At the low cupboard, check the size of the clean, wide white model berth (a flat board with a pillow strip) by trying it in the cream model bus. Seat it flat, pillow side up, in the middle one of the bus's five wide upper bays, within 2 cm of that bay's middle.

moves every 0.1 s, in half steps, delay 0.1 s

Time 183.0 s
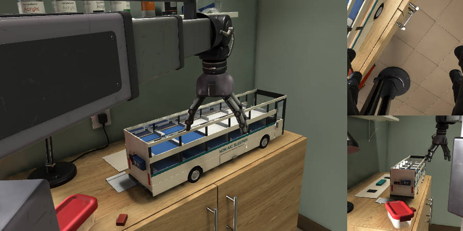C520 R524572428503600509596500472126t518426647i518574647m482574647r482426647e511511400

hold
R487498501504500500500
R467496503513500499500
R438492503523502499500
R413486505532502499500
R399480504537502500500
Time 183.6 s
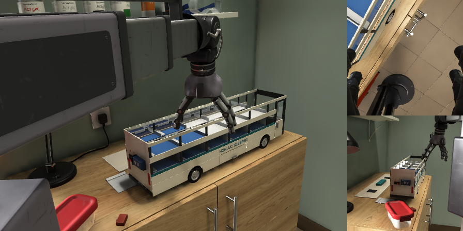C520 R511570430504597525596504471126t518426647i518574647m482574647r482426647e499511392

R397476503538502503500
R392472502537502506500
R392470502534500507500
R393472504527500508500
R390476508520500511500
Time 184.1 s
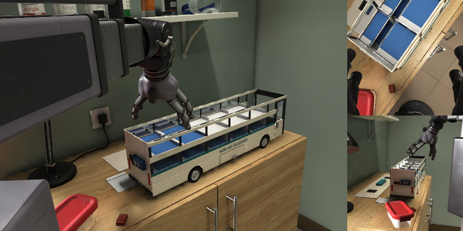C520 R486564431501586551595515473126t518426647i518574647m482574647r482426647e479511377

R394486521512500512500
R396494538506500515500
R409500556501500513500
R417500570498498512500
R423500580498498512500
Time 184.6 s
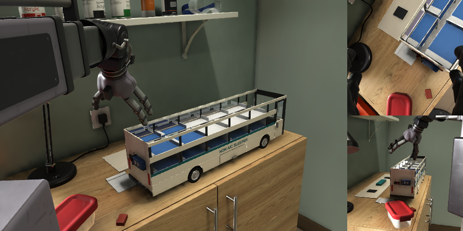C520 R458561441492581558592527473126t518426647i518574647m482574647r482426647e460511379

R428500585498500510500
R428500587499500509500
R430498586499500509500
R438498574499500507500
R453500557498498505500
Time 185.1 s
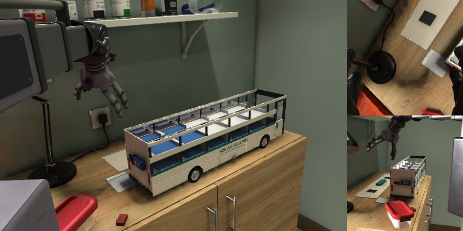C520 R438561464486581556590535473126t518426647i518574647m482574647r482426647e447511402

R472498531
R488498514501500502500
hold
hold
hold
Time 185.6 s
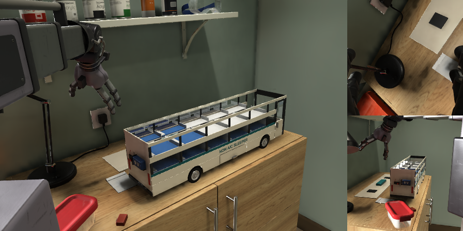C520 R433561470484581556589536473126t518426647i518574647m482574647r482426647e442511411

R500502500
R500510500e502510499
R500522500e502522499
R500532500e502532499
R500542500e501538502
R500550500e500544504
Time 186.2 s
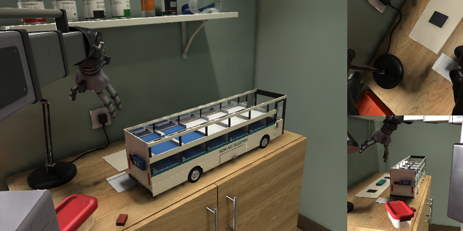C520 R433565470484581556589536473126t518426647i518574647m482574647r482426647e443515411

R500558500e499546507
R500556500e499544507
R500556500e500544504
R500552500e501544502
R500552500e500544500
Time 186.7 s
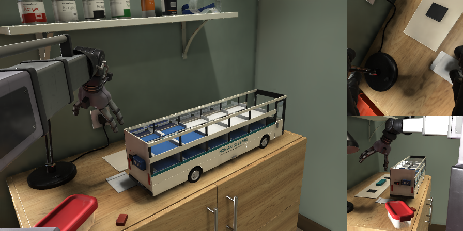C520 R433578470484583554590535473126t518426647i518574647m482574647r482426647e442528412

R500554500e501542502
R499554498e501544502
R500552500e500544500
R500550500e500544500
R500554500e501544502
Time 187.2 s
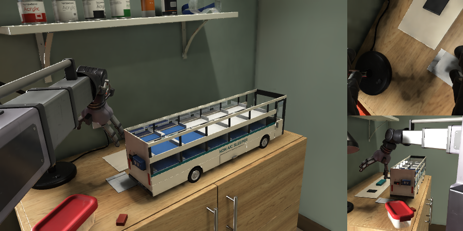C520 R433592470484582554590535473126t518426647i518574647m482574647r482426647e442543412

R500552500e501544502
R500552500e501544502
R500554500e501544502
R500554500e501544502
R500552500e501544502
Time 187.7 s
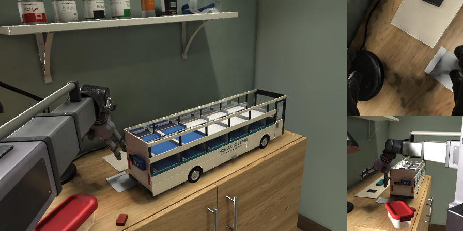C520 R433603470484582554590535473126t518426647i518574647m482574647r482426647e442553412

R500550500e500544500
R500544500e503544497
R500534500e502538495
R500522500e503524497
hold
